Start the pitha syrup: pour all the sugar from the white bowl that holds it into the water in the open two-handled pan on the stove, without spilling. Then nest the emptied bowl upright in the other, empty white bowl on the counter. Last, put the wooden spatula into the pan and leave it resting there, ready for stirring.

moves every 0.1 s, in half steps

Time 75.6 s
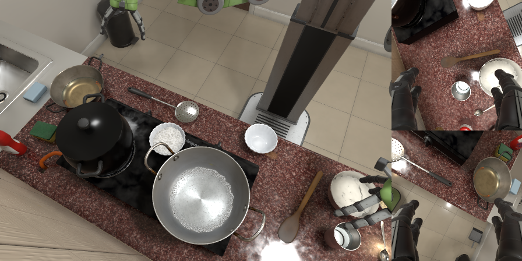C561 R429666446477593470404474492126t518426647i518574647m482574647r482426647e512644467 L604665289466594504574524563126t518574647i518426647m482426647r482574647e644631357

R503498501 L503498501
R503502501 L503504501
R504514501e499516498 L504516501e499516498
R504530501e499534498 L505532503e499532498
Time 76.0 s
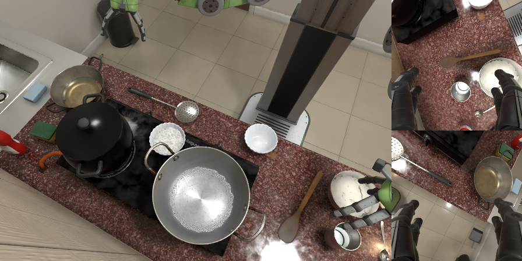C561 R429669446477593470404474492126t518426647i518574647m482574647r482426647e512646467 L604668289466594504574524563126t518574647i518426647m482426647r482574647e644632357

R504544501e499544498 L503544501e499544498
R502548499e501546497 L503550501e499546498
R502546499e499546498 L503546501e499544498
R503542501e499544498 L503542501e499544498
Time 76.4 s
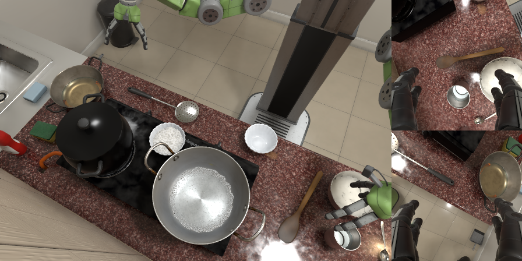C561 R429679446477593470404474492126t518426647i518574647m482574647r482426647e512656467 L604679289466594504574524563126t518574647i518426647m482426647r482574647e644642357

R503540503e499544498 L503540501e499542498
R503540503e499544498 L505542503e499542498
R503534501e497540499 L505536503e499538498
R504522501e497530497 L503522501e499528496
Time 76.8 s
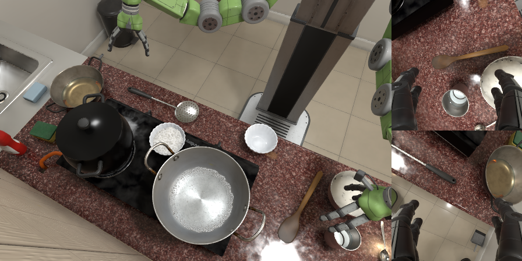C561 R429688446477593470404474493126t518426647i518574647m482574647r482426647e512665467 L604687289466594504574524563126t518574647i518426647m482426647r482574647e644652357

hold
hold
R503496501
hold
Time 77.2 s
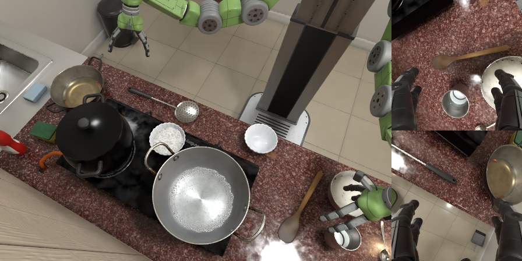C561 R429688446477593470404474492126t518426647i518574647m482574647r482426647e511667467 L604688289466594504574524563126t518574647i518426647m482426647r482574647e644653357

hold
R513498488501496502500t500504500i500496500m500496500r500504500
R526494471501490504500t500510500i500490500m500490500r500510500
R546488448500482506500t500512500i500489500m500489500r500511500
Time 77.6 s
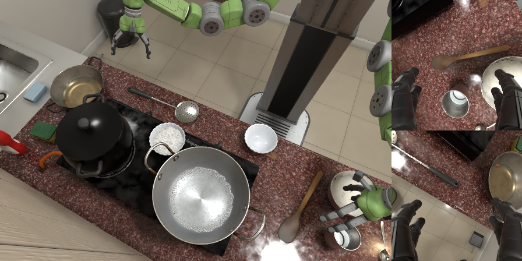C561 R433687442477592470405472487117t518434647i518566647m482566647r482434647e513668466 L604688289466594504574524563126t518574647i518426647m482426647r482574647e644653357

R564482429501476510500t500510500i500489500m500489500r500511500
R575476418502472512500t500507500i500489500m500489500r500511500
R577472413501468510500t500505500i500489500m500489500r500511500
R579470412501468510500t500505500i500489500m500489500r500511500
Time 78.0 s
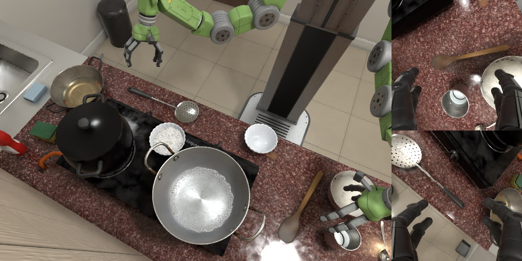C561 R448682423476591466413464467094t518443647i518553647m482553647r482447647e522672459 L604688289466594504574524563126t518574647i518426647m482426647r482574647e644653357

R579470412502468512500t500506500i500489500m500489500r500511500
R579470412502468512500t500507500i500489500m500489500r500511500
R577470413502468512500t500508500i500489500m500489500r500511500
R576472411502470512500t500509500i500489500m500489500r500511500
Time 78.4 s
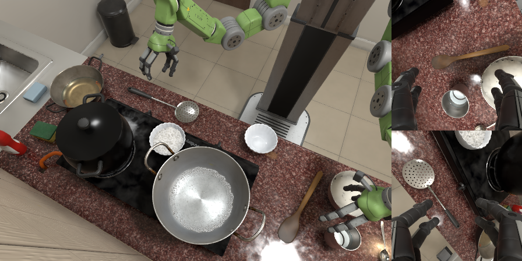C561 R465676404475589462427457447072t518452647i518540647m482540647r482460647e531673452 L604688289466594504574524563126t518574647i518426647m482426647r482574647e644653357

R576476409502470512500t500509500i500488500m500488500r500512500
R573484405502470514500t500509500i500488500m500488500r500512500
R568490405500470515500t500510500i500487500m500487500r500513500
R563500407500470515500t500512499i500494499m500494499r500506499
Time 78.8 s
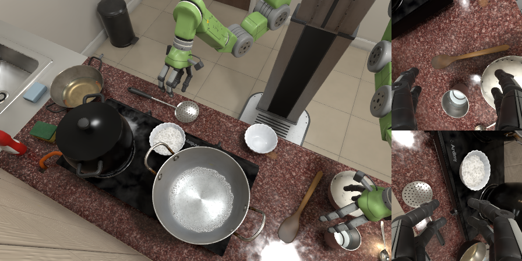C561 R480673382475587458446451432045t518464647i518526647m482526647r482475647e538674443 L604688289466594504574524563126t518574647i518426647m482426647r482574647e644653357

R552506414502474512500t500512499i500494499m500494499r500506499
R538508435501480508500t500512500
R525506459500488506500t500505499i500489497m500489497r500511497
R512504484499494503500t500501500i500499500m500499500r500501500
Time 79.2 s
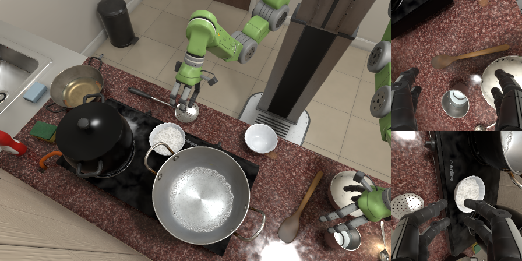C561 R488675369475586456458449425026t518476646i518518645m482518645r482482645e541676437 L604688289466594504574524563126t518574647i518426647m482426647r482574647e644653357

R504500499t500501500i500500501m500500501r500500501
Rt500511497i500489496m500489496r500511496
Rt500501501i500502501m500502501r500498501
Rt500502500i500498500m500498500r500502500
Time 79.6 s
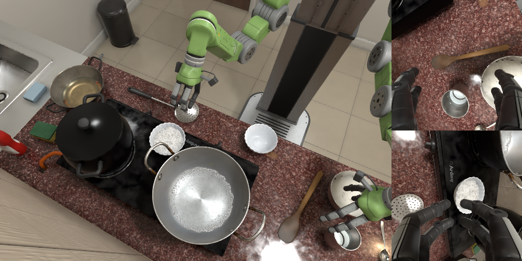C561 R488675369475586455458449425019t518481646i518516645m482516645r482484645e541676436 L604688289466594504574524563126t518574647i518426647m482426647r482574647e644653357

Rt500497502i500507503m500507503r500493503
Ri500504501m500504501r500496501
R501498504
hold
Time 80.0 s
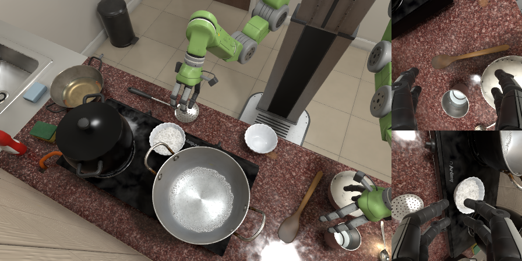C561 R488675370475586455458449425025t518479647i518520647m482520647r482480647e541676437 L604688289466594504574524563126t518574647i518426647m482426647r482574647e644653357

hold
hold
R499508496t500501500i500499500m500499500r500501500
R493522492
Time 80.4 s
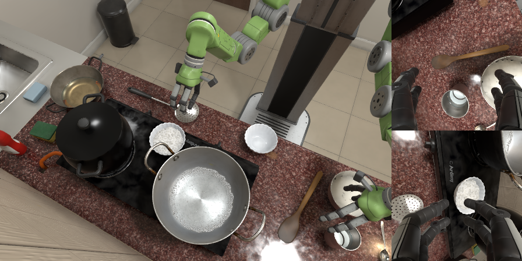C561 R487677369475586455458449425025t518480647i518520647m482520647r482480647e541677436 L604688289466594504574524563126t518574647i518426647m482426647r482574647e644653357

R487540485
R483552478
R482556476
R483552480499500503500
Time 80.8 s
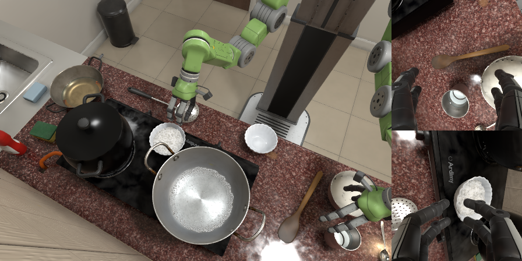C561 R483688364475586455458449425024t518480647i518520647m482520647r482480647e541681436 L604688289466594504574524563126t518574647i518426647m482426647r482574647e644653357

R486542483
R491532486
R495520491
R497512497
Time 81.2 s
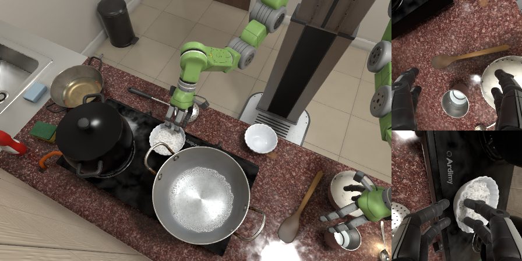C561 R481695361475586455459448425024t518480647i518520647m482520647r482480647e542683436 L604688289466594504574524563126t518574647i518426647m482426647r482574647e644653357

hold
R501500502
hold
hold
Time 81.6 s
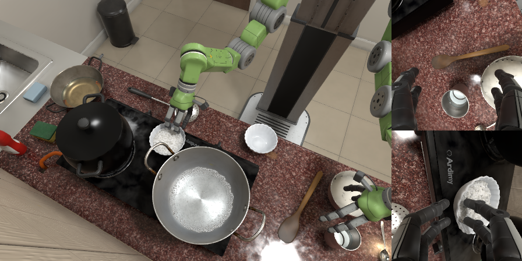C561 R481695361475585455459448425024t518480647i518520647m482520647r482480647e542684436 L604688289466594504574524563126t518574647i518426647m482426647r482574647e644653357

Rt500506500i500495500m500495500r500505500
hold
Rt500506500i500495500m500495500r500505500
Rt500506500i500495500m500495500r500505500
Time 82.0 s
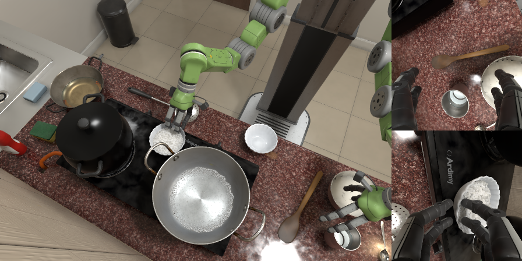C561 R481695361474585455459448425012t518487647i518515647m482515647r482485647e542684436 L604688289466594504574524563126t518574647i518426647m482426647r482574647e644653357

Rt500506500i500495500m500495500r500505500
Rt500506500i500495500m500495500r500505500
Rt500506500i500495500m500495500r500505500
Ri500500499m500499500r500505500
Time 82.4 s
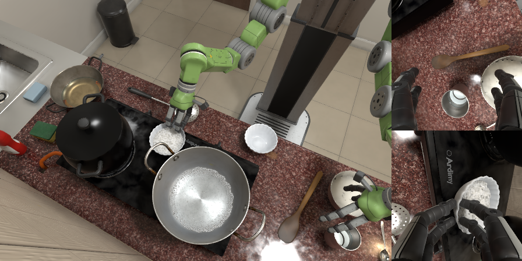C561 R481695361474585455459448425002t518494647i518511647m482511647r482491647e542684436 L604688289466594504574524563126t518574647i518426647m482426647r482574647e644653357

R501496502t500501500r500505500
R501490502498500501500t500507496i500489495m500489495r500508496
R501478502496500501500t500517490i500473487m500474486r500522487
R501468504493500504500t500526483i500462476m500462475r500533476
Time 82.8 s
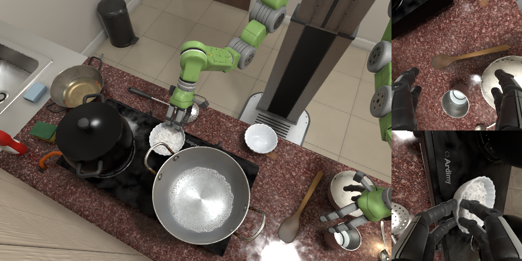C561 R481693360474585453459447426000t519495646i518510646m482509646r482495646e542683436 L604688289466594504574524563126t518574647i518426647m482426647r482574647e644653357

R501466504493500504500t500528482i500461474m500461473r500535474
R503470503495500504500t500526483
R503480503
R503488503496500501500
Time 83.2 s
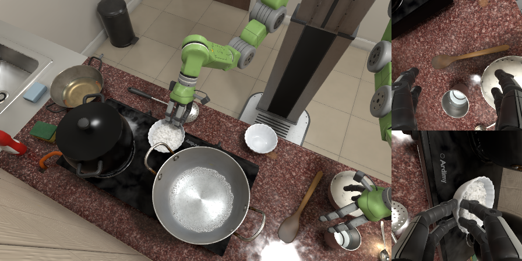C561 R481688361473583451460444427000t519496646i518509646m482508646r482495645e541683436 L604688289466594504574524563126t518574647i518426647m482426647r482574647e644653357

hold
hold
hold
hold
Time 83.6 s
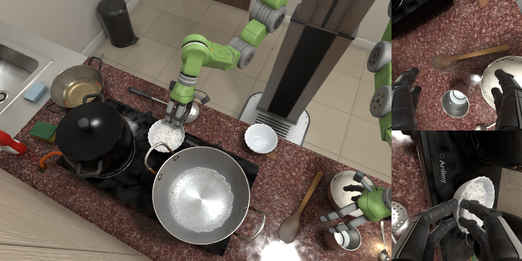C561 R481688361473583451460444428000t519496646i518509646m482508646r482495645e541683436 L604688289466594504574524563126t518574647i518426647m482426647r482574647e644653357

hold
R506488511499496503500
R509476520499492503500
R512460532498488501500
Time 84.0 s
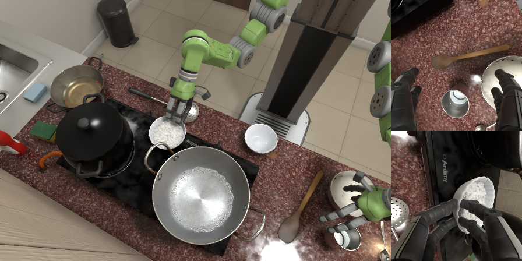C561 R482685363474582449463443426000t519496646i518509646m482508646r482495645e541683437 L604688289466594504574524563126t518574647i518426647m482426647r482574647e644653357

R518444538498484501500
R520426538498478501500
R520412529500474500500
R517406507500474500500
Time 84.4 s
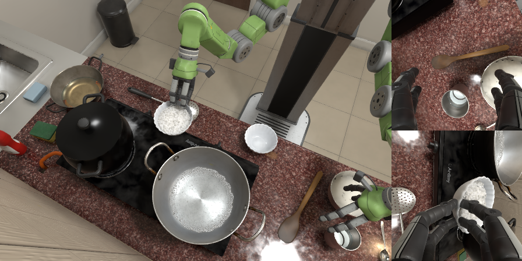C561 R486669370483582446476443421000t519496646i518509646m482508646r482495645e537676438 L604688289466594504574524563126t518574647i518426647m482426647r482574647e644653357

R513408481500474500500
R505416456501474502500
R499428437503474503500
R494442422507474508500
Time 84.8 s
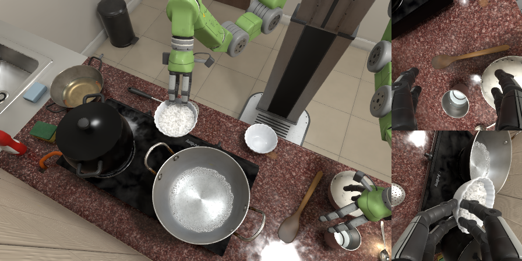C561 R487653358493584446493445417000t519496646i518509646m482508646r482495645e530659430 L604688289466594504574524563126t518574647i518426647m482426647r482574647e644653357

R491454413511474513500
R490470409514476517500
R490482409515478520500
R489496413516478524500
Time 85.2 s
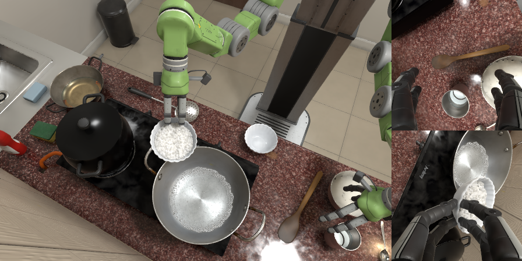C561 R484648338491589456515457411000t519496646i518509646m482508646r482495645e527643415 L604688289466594504574524563126t518574647i518426647m482426647r482574647e644654357

R489504420515476527500
R489506432515478527500
R491502446513478527500
R494498462512478530500
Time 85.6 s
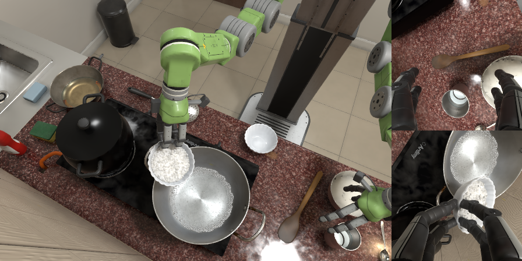C561 R481650324481592465537474411000t519496646i518509646m482508646r482495645e529632404 L604688289466594504574524563126t518574647i518426647m482426647r482574647e644654357

R496494474512480530500
R500490479512480530500
R502488480510478530500
R504488480510478532500
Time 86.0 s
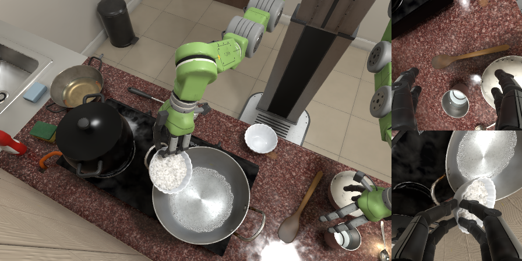C561 R480648319466589469555493417000t519496646i518509646m482508646r482495645e534628399 L604688289466594504574524563126t518574647i518426647m482426647r482574647e644654357

R507488481508480533500
R509486482508480531500
R512486484507480529500
R514486485506482532500
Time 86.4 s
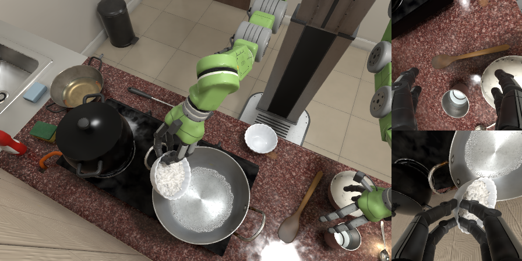C561 R481646314451581469567513427000t519496646i518509646m482508646r482495645e540630397 L604688289466594504574524563126t518574647i518426647m482426647r482574647e644654357

R517486488504484532500t499526483i501462474m501462473r501534475
R520486491503488530500
R523488495503492530500
R525492498503496530500
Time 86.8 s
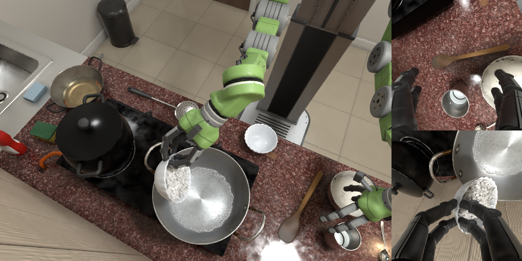C561 R485644312436569467568531433000t519496646i518509646m482508646r482495645e547638396 L604688289466594504574524563126t518574647i518426647m482426647r482574647e644654357

R525492500503500530500
R527492500501502531500
R529496499501500531500i501462475m501462473r501533476
R530498501503500530500
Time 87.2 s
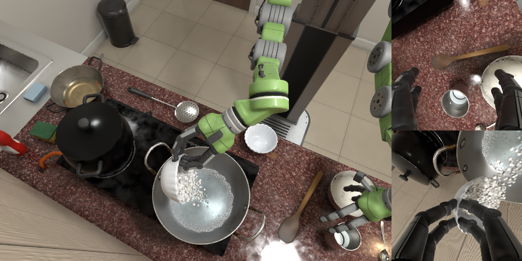C561 R491643311421553469559548434000t519496646i518509646m482508646r482495645e555646396 L604688289466594504574524563126t518574647i518426647m482426647r482574647e644654357

R528498502503502529500
R527500500503502529500
R527502500501500531500
R528504502501500531500
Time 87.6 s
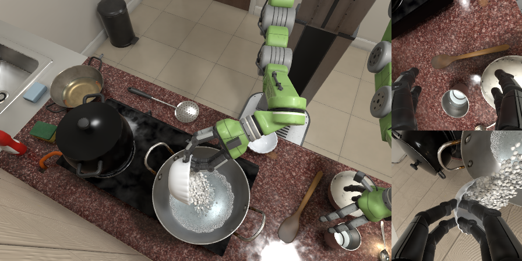C561 R496643310411535470546561435000t519496646i518508646m482508646r482495645e562653398 L604688289466594504574524563126t518574647i518426647m482426647r482574647e644654357

R528506502503500530500
R527506500503500530500
R527510500503500530500
R525510500501500531500
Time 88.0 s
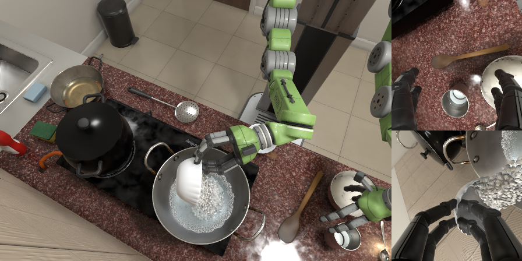C561 R502644309406516471531572438000t519496646i518508646m482508646r482495645e567660400 L604688289466594504574524563126t518574647i518426647m482426647r482574647e644653357

R525512500501500531500
R523514501503502530500
R523516501503502530500i501463475m501462473r501533476
R521514502502500527500
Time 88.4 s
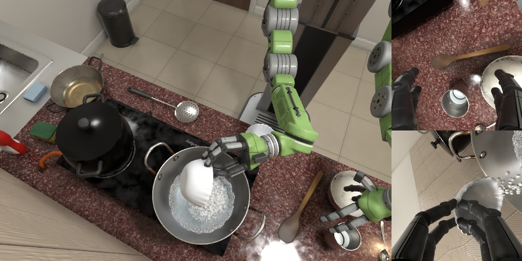C561 R508647309404495472514578439000t519496646i518508646m482508646r482495645e571666402 L604688289466594504574524563126t518574647i518426647m482426647r482574647e644653357

R515512501503500522500
R511508503501500516500
R508504504499500511500
hold
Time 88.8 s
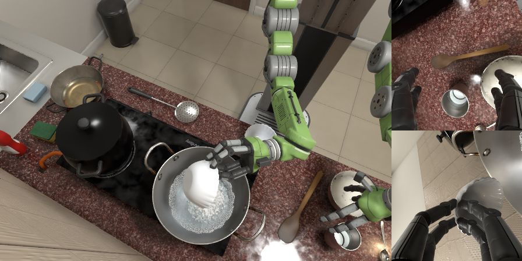C561 R510649308405485471506580440000t519496646i518508646m482508646r482495645e572669403 L604688289466594504574524563126t518574647i518426647m482426647r482574647e644653357

R499498504501500502500
hold
hold
Rt499527482i501463475m501463473r501533476
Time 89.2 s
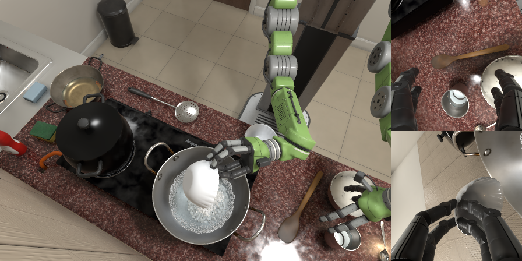C561 R510649308405485471505580440000t519496646i518508646m482508646r482495645e572669403 L604688289466594504574524563126t518574647i518426647m482426647r482574647e644653357

Ri501463475m501463473r501533476
R497498505i501463475m501463473r501533476
Ri501463475m501463473r501533476
Ri501463475m501463473r501533476
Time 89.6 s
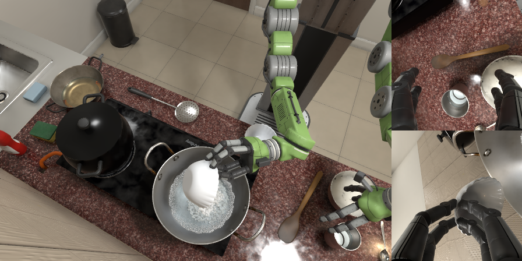C561 R510649309405485471505580440000t519496646i518508646m482508645r482495645e572669404 L604688289466594504574524563126t518574647i518426647m482426647r482574647e644653357

Ri501464475m501463473r501533476
Ri501464475m501463473r501533476
Ri501464476m501463474r501533477
Ri501464476m501463474r501533477
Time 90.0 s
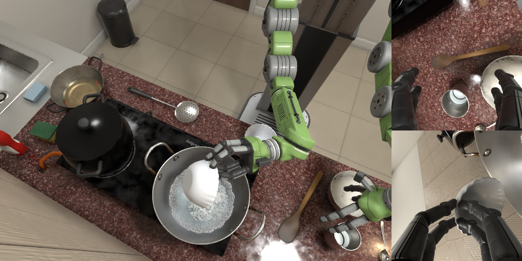C561 R510649309405485471505580440000t519496646i518508645m482508645r482495645e572669404 L604688289466594504574524563126t518574647i518426647m482426647r482574647e644653357

Ri501464476m501463474r501533477
Ri501464476m501463474r501533477
Ri501464476m501463474r501533477
Ri501464476m501463474r501533477
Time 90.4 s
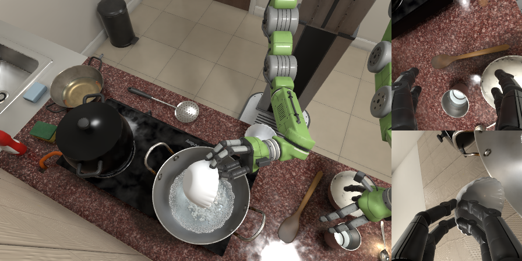C561 R510649309405485471505580440000t519496646i518508645m482508645r482495645e572669404 L604688289466594504574524563126t518574647i518426647m482426647r482574647e644653357

Ri501464476m501463474r501533477
Ri501464476m501463474r501533477
Ri501464476m501463473r501533476
Ri501464476m501463473r501533476
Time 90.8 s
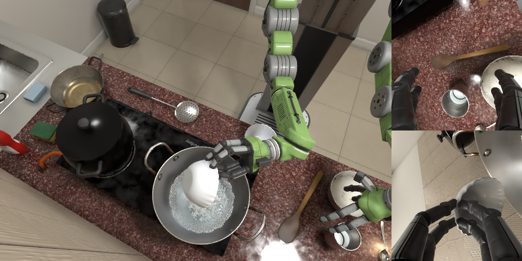C561 R510649309405485471505580440000t519496646i518508645m482508645r482495645e572669404 L604688289466594504574524563126t518574647i518426647m482426647r482574647e644653357

Ri501464477m501463474r501533477
Ri501464477m501463474r501533477
Ri501464476m501463473r501533476
Ri501464476m501463473r501533476
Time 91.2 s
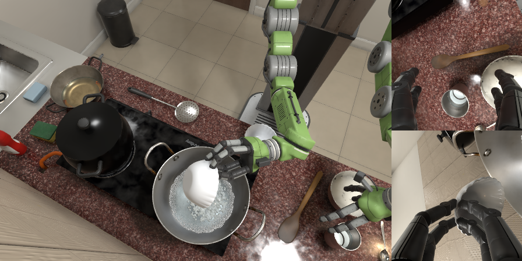C561 R510649309405485471505580440000t519496646i518508645m482508645r482495645e572669404 L604688289466594504574524563126t518574647i518426647m482426647r482574647e644653357

Ri501464477m501463474r501533477
Ri501464477m501463474r501533477
Ri501464477m501463474r501533477
Ri501464476m501463473r501533476
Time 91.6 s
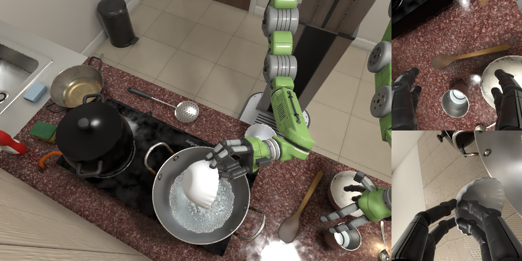C561 R510649309405485471505580440000t519496646i518508645m482508645r482495645e572669404 L604688289466594504574524563126t518574647i518426647m482426647r482574647e644653357

Ri501464476m501463473r501533476
Ri501464477m501463474r501533477
Ri501464477m501463474r501533477
Ri501464477m501463474r501533477
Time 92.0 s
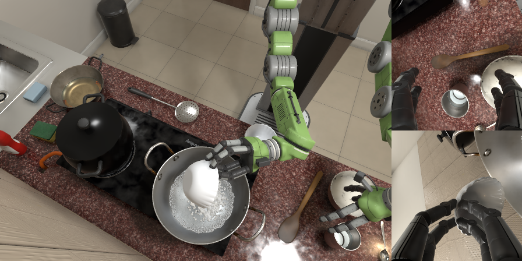C561 R510649309405485471505580440000t519496646i518508645m482508645r482495645e572669404 L604688289466594504574524563126t518574647i518426647m482426647r482574647e644653357

Rt499528481i501464476m501463473r501533476
Ri501464476m501463473r501533476
Ri502464477m501463474r501533477
Ri502464477m501463474r502533477
